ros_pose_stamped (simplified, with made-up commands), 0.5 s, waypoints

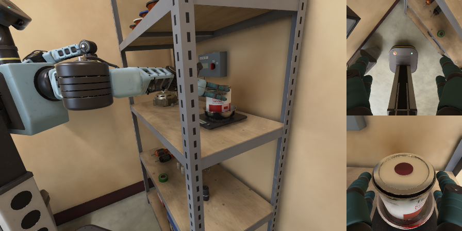R 379 -674 1079, 70 -60 -39, -65 -76 0, 108, tips 18 -63 133, 19 62 133, -19 62 132, -19 -62 132. L 411 -13 1124, 0 0 -100, 0 -100 0, 112, tips 19 66 131, 19 -66 131, -19 -66 131, -19 66 131. Camera -318 -749 1212, 89 35 -31, 33 -94 -10
right_pose: {position: {x: 0.3791, y: -0.6738, z: 1.0794}, orientation: {x: 0.782, y: -0.289, z: 0.518, w: 0.191}}
right_gripper: {position: 0.1081}
right_thumb: {thumb_x: 0.0183, thumb_y: -0.0628, thumb_z: 0.1328}
right_index: {index_x: 0.0186, index_y: 0.0615, index_z: 0.1335}
right_middle: {middle_x: -0.0186, middle_y: 0.0615, middle_z: 0.1317}
right_ring: {ring_x: -0.0186, ring_y: -0.0624, ring_z: 0.1321}
left_pose: {position: {x: 0.4114, y: -0.0130, z: 1.1238}, orientation: {x: -1.000, y: 0.000, z: 0.002, w: 0.001}}
left_gripper: {position: 0.1117}
left_thumb: {thumb_x: 0.0186, thumb_y: 0.0661, thumb_z: 0.1310}
left_index: {index_x: 0.0186, index_y: -0.0661, index_z: 0.1310}
left_middle: {middle_x: -0.0186, middle_y: -0.0661, middle_z: 0.1310}
left_ring: {ring_x: -0.0186, ring_y: 0.0662, ring_z: 0.1310}

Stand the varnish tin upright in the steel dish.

right_pose: {position: {x: 0.3471, y: -0.6460, z: 1.1565}, orientation: {x: 0.783, y: -0.288, z: 0.518, w: 0.191}}
right_gripper: {position: 0.1117}
right_thumb: {thumb_x: 0.0183, thumb_y: -0.0658, thumb_z: 0.1316}
right_index: {index_x: 0.0186, index_y: 0.0651, index_z: 0.1317}
right_middle: {middle_x: -0.0186, middle_y: 0.0655, middle_z: 0.1317}
right_ring: {ring_x: -0.0186, ring_y: -0.0654, ring_z: 0.1311}
left_pose: {position: {x: 0.4108, y: -0.0123, z: 1.1240}, orientation: {x: -1.000, y: 0.000, z: 0.001, w: 0.001}}
